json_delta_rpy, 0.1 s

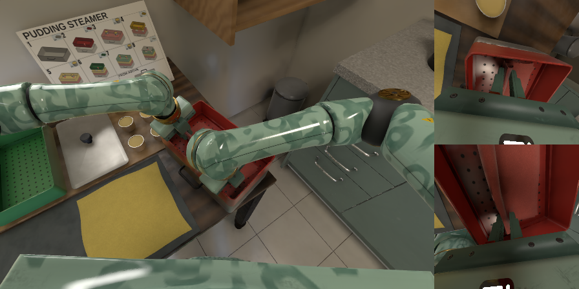R 354 -27 864, 21 -20 -96, 70 -65 29, 13. L 493 111 866, 21 -19 -96, 70 -65 28, 13. Base. Head 2 57. Camera 140 3 1350, 55 2 -84, 4 -100 0

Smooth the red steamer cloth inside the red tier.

{"left": {"grip": 0.17}}
